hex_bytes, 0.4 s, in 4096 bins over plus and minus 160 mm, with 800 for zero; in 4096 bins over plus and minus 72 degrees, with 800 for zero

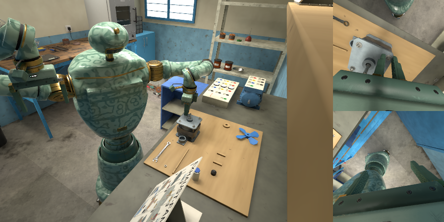R -392 317 497, 0 100 0, -86 0 -51, 110. L 123 514 762, 0 100 0, 30 0 95, 17. Base. Camera 633, 2 56 83, 100 -3 0

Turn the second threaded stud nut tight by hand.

8008008008008008000008018007FD7FD800258D7C800800800
